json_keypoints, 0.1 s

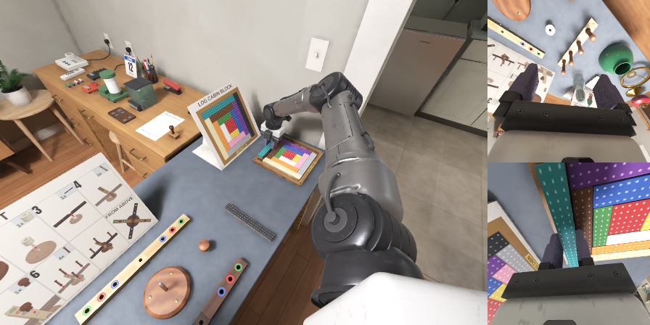R 193 -822 51, 0 0 -100, -90 43 0, 24. L 479 42 335, 0 0 -100, 0 100 0, 94. Base. Head -79 47. Camera 175 -78 711, 13 -67 -73, -98 -19 0
{"right": {"points": [193.3, -822.6, 171.2, 213.4, -832.0, 51.3, 173.5, -812.9, 51.2]}, "left": {"points": [479.3, 42.2, 454.5, 479.3, 99.1, 334.5, 479.3, -14.9, 334.6]}, "base": [0.0, 0.0, 0.000], "head": [-1.376, 0.822]}

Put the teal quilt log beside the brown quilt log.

{"right": {"points": [191.6, -820.7, 161.9, 200.8, -824.8, 41.9, 182.5, -816.1, 41.9]}, "left": {"points": [479.4, 42.4, 454.6, 479.3, 99.3, 334.5, 479.4, -14.7, 334.6]}, "base": [-0.1, -0.2, 0.000]}
